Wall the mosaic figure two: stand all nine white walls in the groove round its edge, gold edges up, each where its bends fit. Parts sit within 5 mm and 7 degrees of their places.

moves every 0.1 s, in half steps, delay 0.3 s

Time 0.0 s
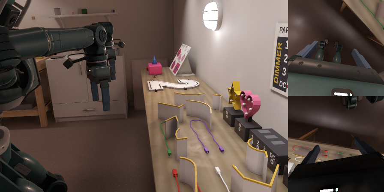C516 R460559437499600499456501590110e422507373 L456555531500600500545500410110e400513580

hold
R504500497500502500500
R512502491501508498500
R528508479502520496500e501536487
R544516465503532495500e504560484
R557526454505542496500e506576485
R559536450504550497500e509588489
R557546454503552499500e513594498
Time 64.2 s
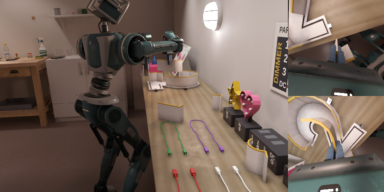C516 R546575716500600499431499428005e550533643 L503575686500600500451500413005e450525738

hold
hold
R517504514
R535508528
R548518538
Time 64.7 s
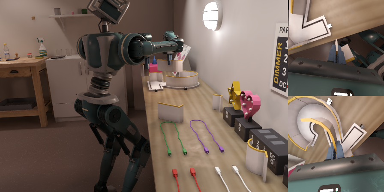C516 R547575716500600499431499428005e550533642 L503575685500600500451500413005e450525738

R551530540502498501500
R533548527
R512564511
R500580504
R498588504
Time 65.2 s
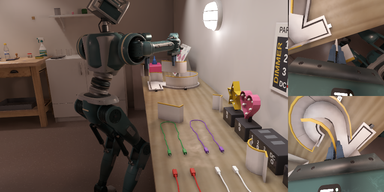C516 R557580724499600499431499427005e544533650 L503575685500600501451501413005e450525738

R496572503
R499548502
R500530500
R500522500
R500518500
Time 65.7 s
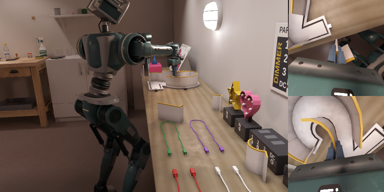C516 R557600725499600499431499427005e542542652 L503575685500600500451500413005e450525738

R500516500
hold
R500504500
hold
hold
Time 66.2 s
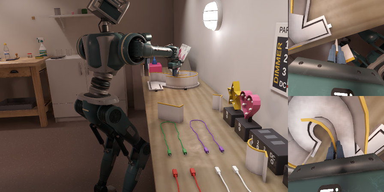C516 R557605725499600500431499427005e541545652 L503575685500600500451501413005e450525738

R500504500500500500511
hold
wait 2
R500486500
R500466500
R501440498
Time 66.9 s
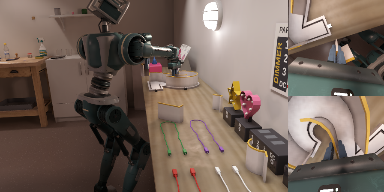C516 R557606725499600500431499427016e541545652 L503575685500600500451500413005e450525738

R503416495
R507414474500492500500
R516434442499478502500
R526460416499460502500
R528480404500446500500
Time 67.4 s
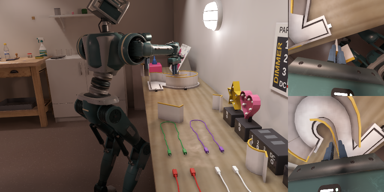C516 R557594724499600500431499427016e543539651 L503575685500600500451500413005e450525738

R527494401498436499500 L507500508
R529500402497432501500 L521498523500502500500
R529500402499432502500 L541498545500506500500
R528500404499434502500 L564498567500512500500
R528502404500434500500 L578496582500518500500
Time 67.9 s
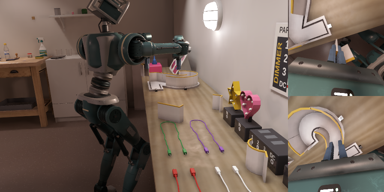C516 R563583703500600500464500407016e557536629 L503575686500600500451500413005e450525738

R528502404500432500500 L583496589500520500500
R528500404497432501500 L584500592501518498500e527496476
R527500405497432501500 L582506588501518498500
R528500404500432500500 L567514573503516499500
R528500404500432500500 L543526546
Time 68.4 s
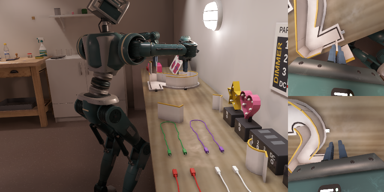C516 R571583677500600500527500404016e564537603 L520574704499600500440499420005e453527736

R529500402500432500500 L522524526501504498500
R528500404500432500500 L510512510
R526500403499432502500
R526500403497432501500
R528500404498432499500
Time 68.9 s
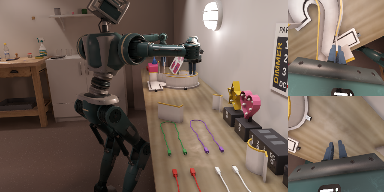C516 R578583651500600500579500438016e561536578 L535578720499600500432499427005e461528729

R528500404500432500500
R529500402500432500500
R529500402500432500500
R528500404500432500500
R528500404500432500500
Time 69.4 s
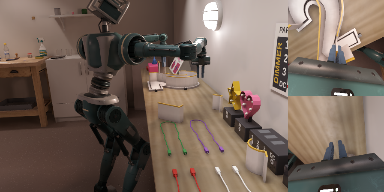C516 R586583624500600500600500496016e552534558 L535579721500600500432500427005e461529729

R528502404498432499500
R527504401498432499500
R526512403500438500500
R527526405500452500500e475500475
R521540425498468499500
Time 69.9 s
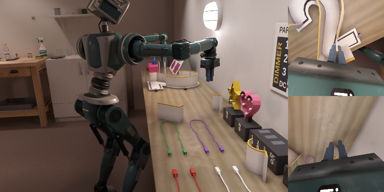C516 R593583598500600500583500556016e541530544 L535579721500600500432500427005e461529729

R512546457498484499500
R504538484
hold
hold
hold
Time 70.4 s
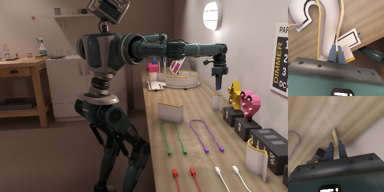C516 R599591577499600500556500583016e535529538 L535579721500600500432500427005e461529729

R500516500 L500518500
R498532499 L498538499
R498546499500498500500 L501560498
R499550502 L504574497
R500546500 L504578497e504536493
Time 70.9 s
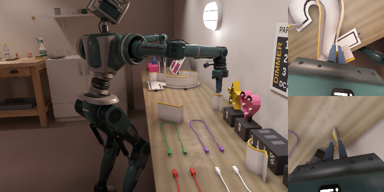C516 R599595577500600500556500583016e536529539 L535580721500600500432500427005e461529729

R500534500500500500491 L502568496e503526495
R500516500 L501548498
R500504500 L500530500
L500518500
R500500500 L500516500
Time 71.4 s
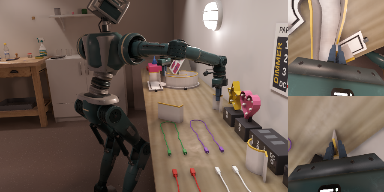C516 R599606577499600500556500583011e537530540 L536598720500600500432500427005e462538728

L500516500
R500498500 L500514500
R500486500 L500508500
R500470500
R500452500
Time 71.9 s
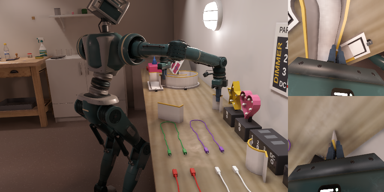C516 R599607577499600500556500583005e537530540 L536604720500600500432500427005e462541727

R500440500
R500446500
R500460500
R500480500
R500494500
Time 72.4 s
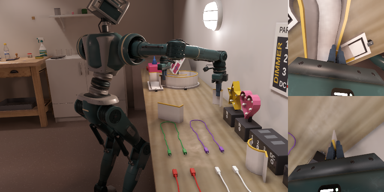C516 R599597577500600500556500583005e536529539 L536605720500600500432500427005e462542727

hold
hold
L500504500500500500511
hold
L500502500
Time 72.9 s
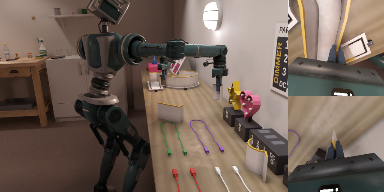C516 R599592577500600500555500583005e535529538 L536605720500600500432500427005e462542727

hold
R500496500 L500494500
R500478500 L500476500
R499456502 L500452500
R496434507 L496424498
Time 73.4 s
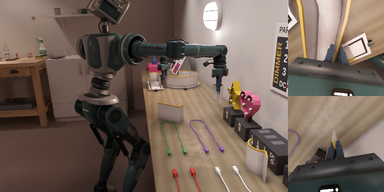C516 R599592577499600500555500583005e535529538 L536605720500600500432500427016e462542727

R490424518500502500500 L492410489500496500500
R472440551500508500500 L471424461500488500500e482458524
R452464583500514500500 L448448433500480500500e472470530
R441482602499520502500e522510519 L429472413500474500500e470484534
R437494609501524503500 L422490400499470502500e473494524
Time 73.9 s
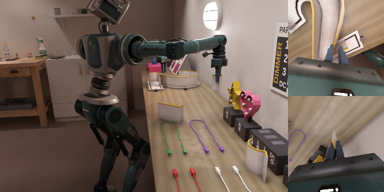C516 R597577580500600500557500582005e535529538 L535588718500600500434501425016e461535729

R436500613502526501500 L418500396499468502500e486496513
R436500613500528500500 L418500396499466502500
R433500614500528500500 L417502393499466502500
R434502612502528501500 L419506394499468502500
R437502611502528501500 L422516398499468502500
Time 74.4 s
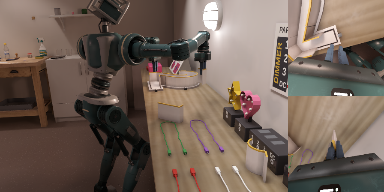C516 R581574608500600499572500569005e541531544 L515583693501600501455501411016e454530736

R436500613501528503500e555508587 L429528406499472502500
R436500613500528500500e550502596 L451540436499482502500
R436500613500528500500 L473542467498490499500
R435500615502528501500 L489528487498496499500
R436500613502530501500 L497510496
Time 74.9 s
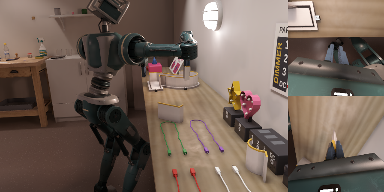C516 R564574638500600499587501549005e555533563 L495587667500600501481501402016e458532732

R434500612500530500500
R434500612500528500500
R436500613502526501500
R436500613503526499500 L500500500
R436506608501524498500
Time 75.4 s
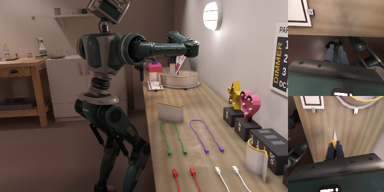C516 R546574668500600498597501525005e564535595 L493592664500600501484501401016e459535731

R441514600500520500500e466496607
R458524573
R476530544503504499500
R492520518
R497508505
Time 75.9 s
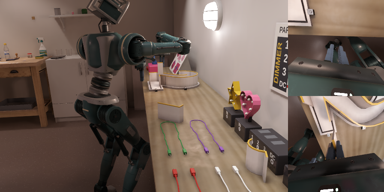C516 R529576697500600498600500504005e558534627 L493592664500600501484501401016e459535731

hold
hold
hold
hold
R503516499
R503536499499500502500
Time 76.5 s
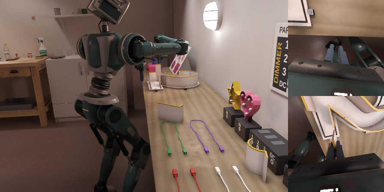C516 R527579700500600499600500503005e556536633 L493592664500600501484501401016e459535731

R500560500
R500576504
R500576504
R499566502
R500548500
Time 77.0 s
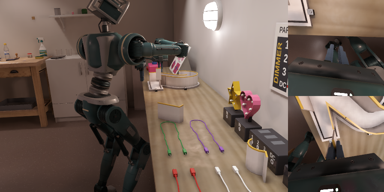C516 R528589700500600498600500503005e556539632 L493592664500600501484501401016e459535731

R500530500
R500520500
R499516502
R500516500
R500514500
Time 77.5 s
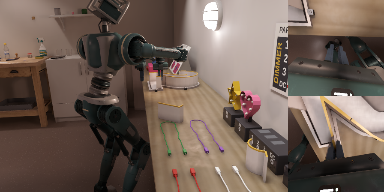C516 R528602701500600499600500503005e555547632 L493592664500600501484501401016e459535731

R500508500
hold
R500500500
hold
R500500500500500500511
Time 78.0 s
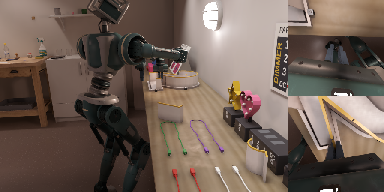C516 R527606701500600499600500503005e554548632 L493592664500600501484501401016e459535731

hold
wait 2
R500496500
R500476500
R500452500
R504426497500502500500
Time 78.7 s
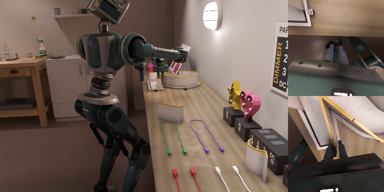C516 R527606701500600499600500503016e554549632 L493592664500600501484501401016e459535731

R509410491500508500500
R526420469500524500500
R543444444498544499500
R557470429498560499500
R561484426500568500500
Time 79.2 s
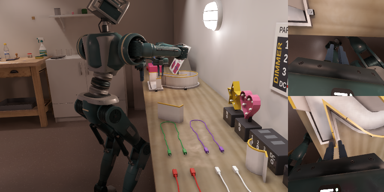C516 R528591700500600499600500500016e556542631 L493592664500600501484501401016e459535731

R562494425499572502500
R561496422499574502500 L500498500
R561498422500574500500 L505484503
R563498423498574499500 L515468506
R563496423498572499500 L542460514
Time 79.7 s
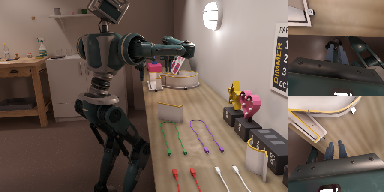C516 R543582682500600499586500448016e563538611 L493592664500600501484501401016e459535731

R563496423498572499500 L570464522e512472486
R563498423500572500500e489488421 L593478531
R560496424500574500500e485486423 L604496535
R562496425500574500500 L598516533
R562498425498572499500 L582532529
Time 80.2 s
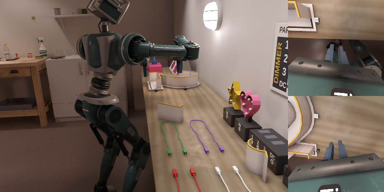C516 R559581661500600499533499406016e563538588 L501585667500600501484501401016e460531729

R563496423498572499500 L556540519
R561496422498572499500 L526540507
R561496422500568500500 L508526502
R560496424500560500500
R551498437500538500500
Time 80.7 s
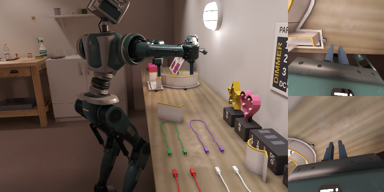C516 R576580641499600499466499406016e558535569 L524589675500600500484500401016e466533722

R538498455498518499500
R521498475
hold
R500500500500500500500
hold
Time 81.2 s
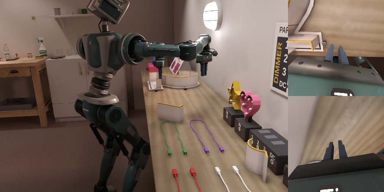C516 R590580623499600500428499430016e553534559 L525592675500600501484501401016e467535721

hold
B498497497
B495493492
B491489487
B487484481
B484480476
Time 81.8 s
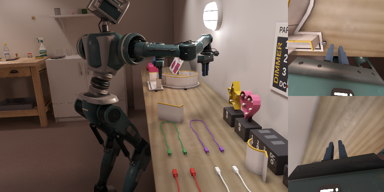C516 R591579621499600499428499431016e553534558 L525592675500600501484501401016e467535721

B481476472
B478473468
B475470464
B473468461
B471466458
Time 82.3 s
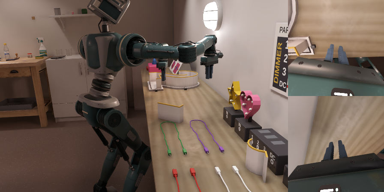C516 R592579598499600499423499437016e549534538 L530592656500600501476501403016e475535707

B470465456
B469463456
B470463456
B470464457
B471466457
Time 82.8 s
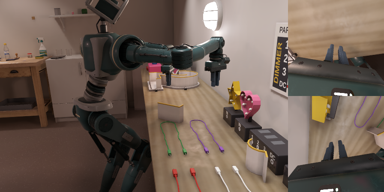C516 R587579552499600500414499449016e535534499 L535592619500600501462501408016e488535677

B472467459
B474468462
B476471465
B479474469
B482478473
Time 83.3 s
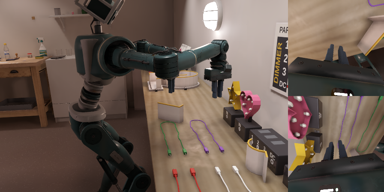C516 R574579504499600500407499463016e515534460 L534592578500600501447501415016e497535643

B485482478
B488486483
B492490488
B496494493
hold
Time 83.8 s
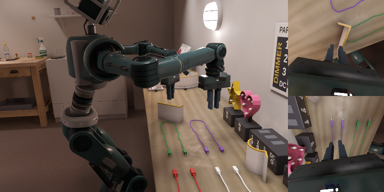C516 R561580471499600500403499474016e497534435 L529592550501600501438501421016e500535619

hold
hold
hold
hold
R512502482500502500500
